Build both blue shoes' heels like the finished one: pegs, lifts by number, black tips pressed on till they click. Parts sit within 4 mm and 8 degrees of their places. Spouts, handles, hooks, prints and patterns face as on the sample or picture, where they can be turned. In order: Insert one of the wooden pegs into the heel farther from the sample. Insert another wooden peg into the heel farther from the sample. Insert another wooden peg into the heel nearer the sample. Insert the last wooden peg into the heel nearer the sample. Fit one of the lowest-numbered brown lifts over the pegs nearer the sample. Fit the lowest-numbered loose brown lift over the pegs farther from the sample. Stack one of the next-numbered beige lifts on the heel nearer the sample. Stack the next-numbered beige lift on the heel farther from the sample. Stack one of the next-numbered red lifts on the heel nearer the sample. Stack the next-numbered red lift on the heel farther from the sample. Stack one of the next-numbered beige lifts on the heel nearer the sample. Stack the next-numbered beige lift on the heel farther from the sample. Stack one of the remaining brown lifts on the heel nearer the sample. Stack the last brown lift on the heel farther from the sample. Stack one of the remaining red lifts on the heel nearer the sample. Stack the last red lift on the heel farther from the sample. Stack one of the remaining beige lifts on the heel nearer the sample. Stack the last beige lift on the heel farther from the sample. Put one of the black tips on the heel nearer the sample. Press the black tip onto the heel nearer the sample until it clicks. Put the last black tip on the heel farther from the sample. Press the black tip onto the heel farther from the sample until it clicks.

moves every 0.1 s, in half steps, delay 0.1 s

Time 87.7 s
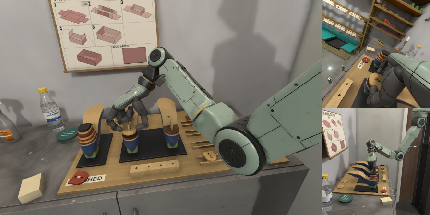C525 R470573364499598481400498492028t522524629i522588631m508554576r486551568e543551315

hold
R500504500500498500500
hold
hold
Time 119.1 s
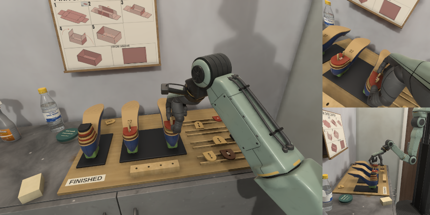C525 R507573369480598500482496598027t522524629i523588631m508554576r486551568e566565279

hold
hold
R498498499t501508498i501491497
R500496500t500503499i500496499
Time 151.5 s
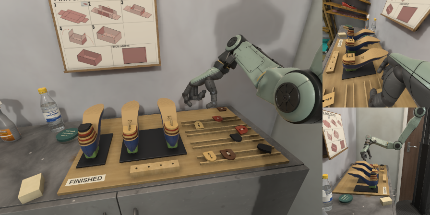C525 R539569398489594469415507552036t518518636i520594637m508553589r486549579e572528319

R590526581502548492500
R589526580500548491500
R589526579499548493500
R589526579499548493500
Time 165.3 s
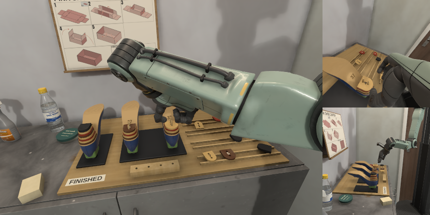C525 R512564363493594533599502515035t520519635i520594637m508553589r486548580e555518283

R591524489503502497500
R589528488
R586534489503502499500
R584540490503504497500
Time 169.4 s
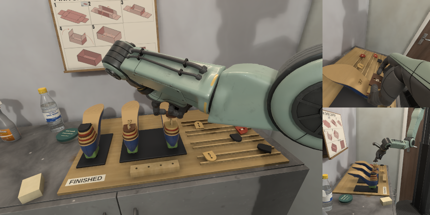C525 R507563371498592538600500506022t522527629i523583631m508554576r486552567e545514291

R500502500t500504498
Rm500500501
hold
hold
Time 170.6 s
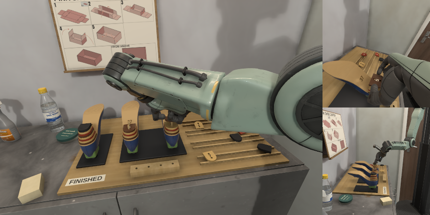C525 R507567372498591541600499507022t523527629i523584631m508554577r486552568e546515290

R501512498500496500500
R501512498500496500500
R500512500500496500500
R500510500500496500500
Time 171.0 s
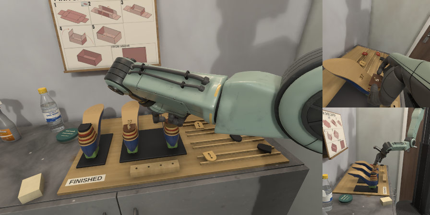C525 R507569372497591541599499510022t523527629i523584631m508554577r486552568e547515289

R500508500500496500500
R501506498
hold
R500502500t499504498i501493497
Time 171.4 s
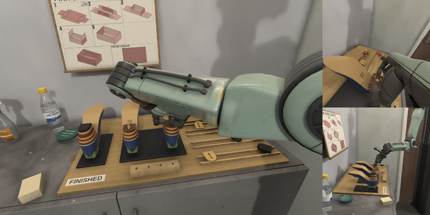C525 R507571371496591541599499513022t523527629i523583631m508554577r486552568e547515288

Rt498505498i501492497
Rt499504499i501494498
R500500500t500501500i500498500
R500498500t501500500i500501500
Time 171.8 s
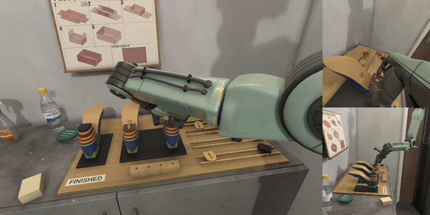C525 R507571371496591541599499513022t523527629i523583631m508554577r486552568e547515288

R500490500t501499500
R502478501499498502500t500498500i500502500
R508462506499494502500t499497500i499504500m500499503r500499503
R521454516498486499500t498494502i499506501m500499507r500497507
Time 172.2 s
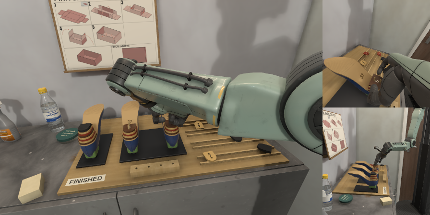C525 R507569372495591540599500514024t523526629i523584631m508554577r486552568e548516288

R544466533496472498500t496492508i498509507m500500507r500497508
R563484549496458498500i498506507m500500507r500498508
R573504556496450498500t497497504i498505506m500500506
R574516558498450499500t498499502m500499505r500500503
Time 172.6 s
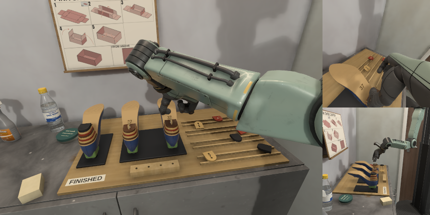C525 R515562378487593536594500534036t520518636i521594637m508553584r486549576e557518284

R571520557499452497500r500500502
R566520552499454497500t500500501
R562520551499454497500t502500500
R561520550499456497500
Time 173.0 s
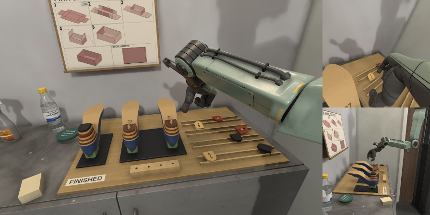C525 R530566390477594526575501566037t518517638i520596639m508552589r486548579e566519278

R558518546499460497500
R554518545499464497500
R552518544499464497500
R552518544502464496500
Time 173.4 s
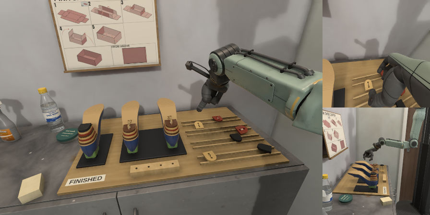C525 R541569399472595516554501584037t520517638i520596639m508552589r486548580e569519280

R552518544502464496500
R551520541500464496500
R551522543500464496500
R547530541500462496500
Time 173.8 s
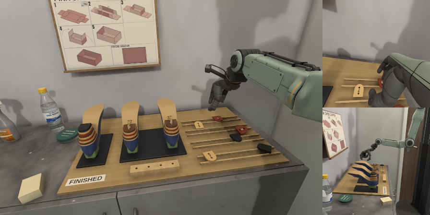C525 R554574409471596507524500597037t520517638i520596639m508552589r486548580e570518289

R544540538500460496500
R539546531502464496500
R528550521501474498500
R516548512501482498500
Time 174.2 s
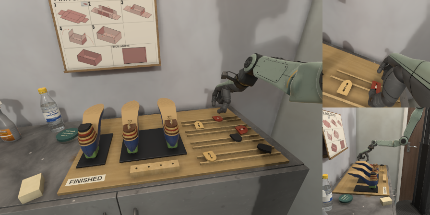C525 R563581417473596499498501600037t520517638i520596639m508552589r486548580e575514304

R506536505
R502522501
R499510497
hold
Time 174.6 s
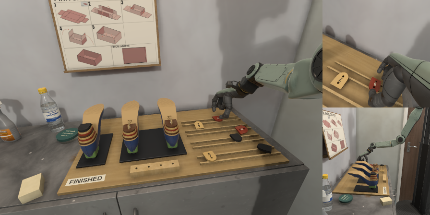C525 R566591419474596496487500599037t520517638i520596639m508552589r486548580e577511311

R500500500
hold
hold
hold
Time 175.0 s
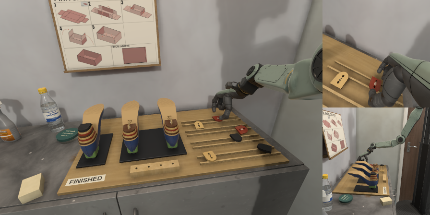C525 R566591419474596497487500599037t520517638i520596639m508552589r486548580e577511310

R503520499t501503495i501497495
R504540500499502497500t502505492i502495492
R503534499t502505492i502495492
R499516502t501504495i501495496
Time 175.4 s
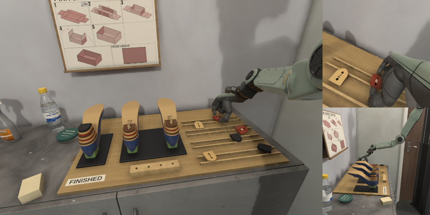C525 R566596419474597496488501599033t521520633i521592634m508552589r486548580e577511312

R500506500t501504498i501495499
Ri500495500
Rt500502500i500495500
Rt500502500i501495500
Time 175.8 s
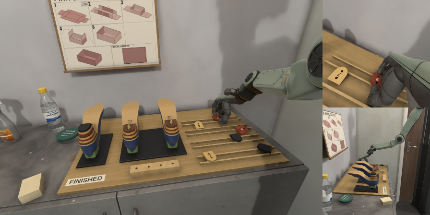C525 R566598419475597496488501599025t522525629i522586630m508552589r486548580e577510313

Rt499500501i500498499r500500499
Rt500504500i501495498m500500497r500500497
R498498499t500507499i501492497m500500496r500500496
R495472497i501493497
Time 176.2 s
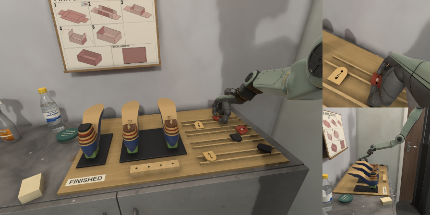C525 R566598419475597497488501599024t522525630i523584630m508552588r486548578e577510313

R489442495t501510496i502490497m500500496r500500497
R475426486t501511496m500500496r500500497
R460424477500498500500m500500496r500500497
R445424470m500500496r500501497
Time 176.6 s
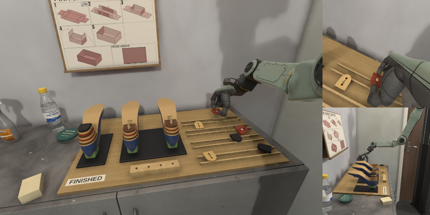C525 R564587418475597497489500599024t522525630i523584631m508552583r486548574e576513307

R424428459m500500496r500501497
R406438450
R396450443m500501497r500501497
R391460441
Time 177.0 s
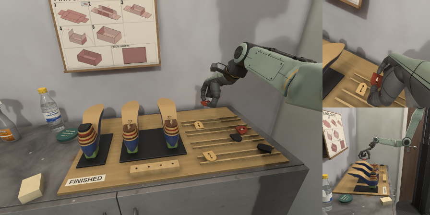C525 R548572409476597497488500599024t522525630i523585631m508552578r486549571e571517295

R389468440
R387476439m500501499r500501498
R387482439
R388486437
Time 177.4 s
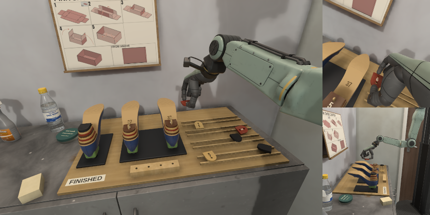C525 R524564396476597497488500599024t522525630i523585631m508554576r486550568e567519285

R388488437
R388490437499498502500
R389490440
R393494442
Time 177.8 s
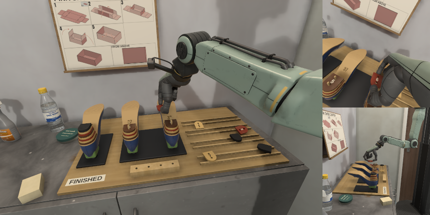C525 R496561380476597497488500599025t522526630i523585631m508554576r486551567e565519281

R400500445
R412504453
R430508461
R449514472499498502500
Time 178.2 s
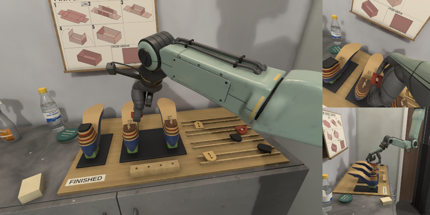C525 R476561370475597497488500599025t522526630i523585631m508554576r486551567e559519282

R470518484
R487514494
R497508497
hold
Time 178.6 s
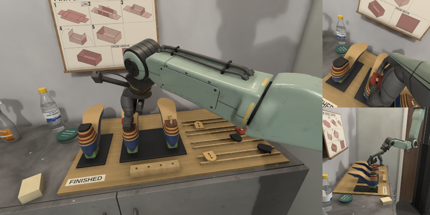C525 R469564365475597497487500599025t522526630i523585631m508554576r486551567e557518282

hold
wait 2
R501500503500502500500
R501502503499506502500
R501506503499506502500
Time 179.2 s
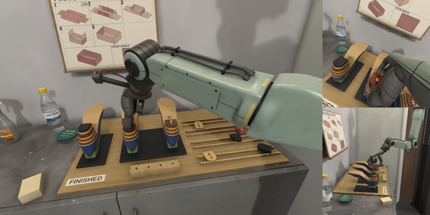C525 R469565365475597497487500599025t522526630i523585631m508554576r486551567e557518282

R502510501
R502512501
R500512500
R500510500500502500500
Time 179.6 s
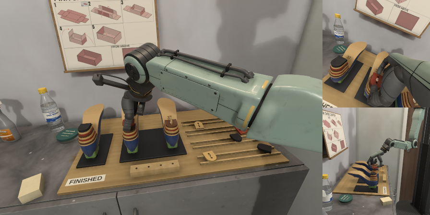C525 R469567365474596497490501599025t522526630i523585631m508554576r486551567e557518282

R500510500
R500510500
R500510500
R502508501500502500500
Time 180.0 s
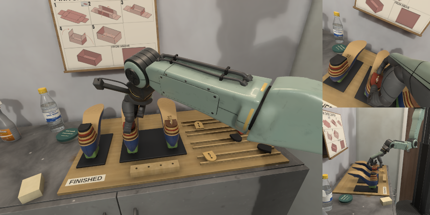C525 R469569366474597497491501600025t523526630i523585631m508554576r486551567e557518282

R502504501
R500502500
hold
hold
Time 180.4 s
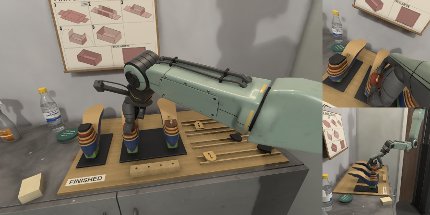C525 R469570366474597497492501600025t523525630i523585631m508554576r486551567e557518282

R500500500t501506498i500494499
R500496500t500501500i500499500
R500488500t500499500i500501500
R502476501
R508456502500496500500t500498500i500502500
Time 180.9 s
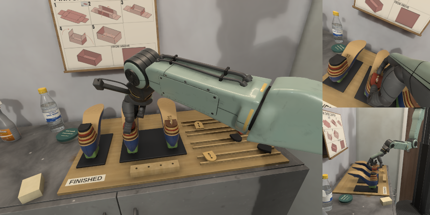C525 R469568366474597497492501600025t523525630i523585631m508554576r486551567e557518282

R520442505501490498500t499497500i499505500m500499505r500498505
R543450511501478494500t496494506i498507504m500500507r500497507
R567468518500468491500t497494508i498507507m500500507r500498509
R582492522500464491500t497496506i498505507m500500507r500499507
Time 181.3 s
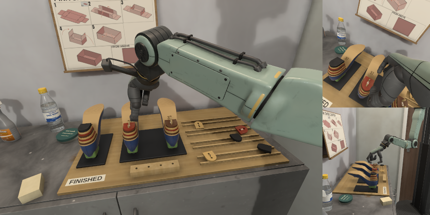C525 R476558367477597495480500598033t521520633i522591633m508554581r486549573e559518282

R588512525502462490500i499503504m500499506r500500505
R588518523502460490500t498499501m500499505r500500503
R587520520502460490500
R587522522504462491500t501500500
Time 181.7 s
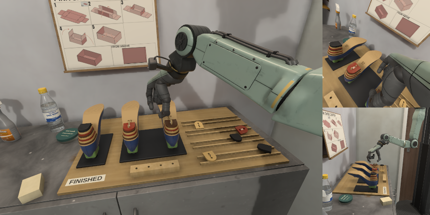C525 R496560372486599491452502588037t518517637i520595639m508553588r486548579e565519280

R588524523507462490500t502500500m500500501
R591524522507460490500
R594522521507458490500
R597522523507456490500
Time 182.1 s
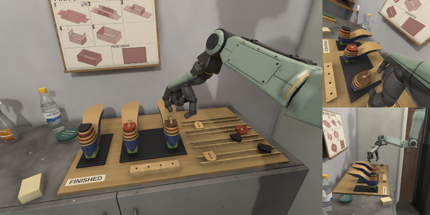C525 R514564376494600492431502572037t520517638i520595639m508553589r486548579e568519281

R599524524507456490500
R604526523509454491500
R605526524510454492500
R607526525510454492500
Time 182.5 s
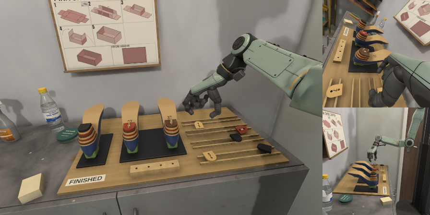C525 R539570383502600499409503541038t520517638i520595639m508553590r486548579e570518288

R610526524510452492500
R612526525511450494500
R612528525511450496500
R606534523511454496500
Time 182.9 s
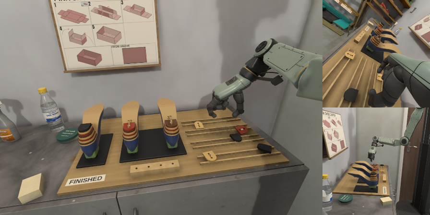C525 R564576388504599510400503505038t520517638i520595639m508553590r486548579e576515300

R596540522512458497500
R574546516511464496500
R549550509506472496500
R526544505503484497500
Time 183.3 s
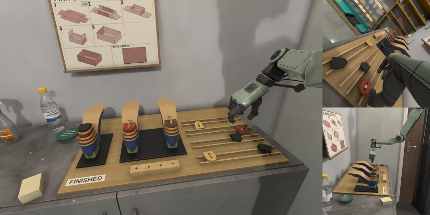C525 R583586393500598519403505476038t520517638i520595639m508553590r486548579e585509313

R510532502501494498500
R502518501
hold
hold
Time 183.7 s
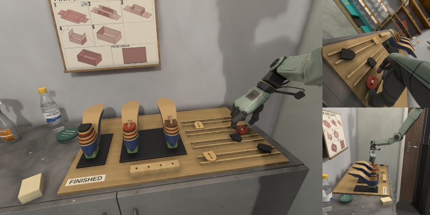C525 R585592393500598519404506471038t520517638i520595639m508553590r486548579e587506319

hold
hold
R500524500502500501500t501502497i501498497
R500544500t502505492i502495492
R500534500t502505492
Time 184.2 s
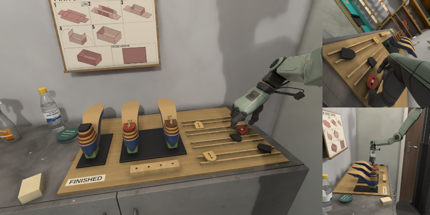C525 R585594394500598520404506471037t520518637i520595638m508553590r486548579e587506319

R499516502t501504494i501496495
R499506502t500504497i500496498
Rt500503499i500496499
Ri500495500
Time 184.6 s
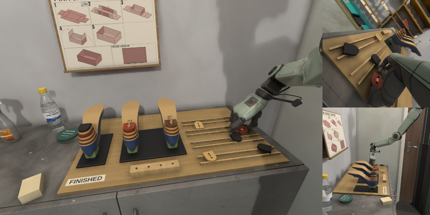C525 R585599394500598520404506471029t522523629i522589631m508553590r486548579e588504322

R500500500t501502500i501495500
Ri500499500
Rt500504499i500498498m500500498r500500499
R498498499i500498499m500500496r500501497
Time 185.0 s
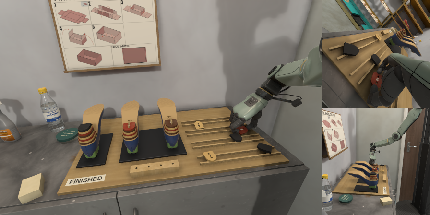C525 R585599394500598520404506471025t522525629i522586631m508553590r486548579e588504322

R490480498500508500500t500505499i501496499r500500497
R478458494498516499500i501495499m500500496r500500496
R463452490496528500500t500505499i501494498m500500496r500500497
R446456484493538501500m500500496r500501497
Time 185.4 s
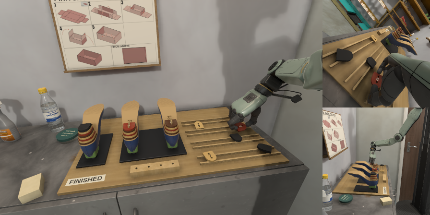C525 R582593393502598519402506479024t522526629i523586630m508553585r486549575e586508317

R436458481491544500500t501506498i501493498m500500497r500501497
R429460483492548503500t501507498i501492498m500500497r500501497
R420462478491552505500
R416464477491554505500t500509497i501491497m500501497r500501498
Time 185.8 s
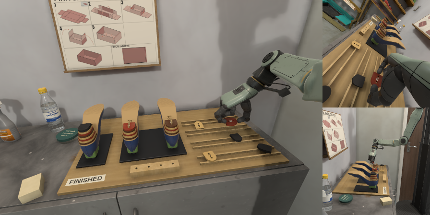C525 R570585389506599512400505509024t522526629i523586630m508553581r486550572e578515302

R418464478493552506500
R420464477492550507500t500510497i501490497m500501497r500501497
R424466478494550508500
R426468479494548508500
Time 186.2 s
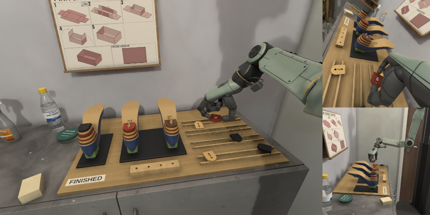C525 R549576383505600502414504551024t522526629i522586631m508554577r486551569e572518287

R430470481496546509500
R431470482496544509500
R435472479496544509500
R437472480498542510500
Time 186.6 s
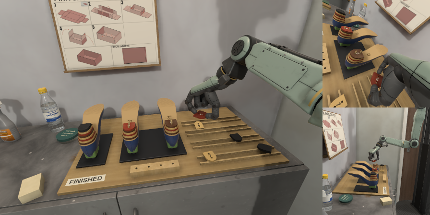C525 R534569379500600497437502577024t522526629i522586631m508554576r486551568e570520276

R436472481498540510500
R439474481498540508500
R439476481498540508500
R439480481498540510500
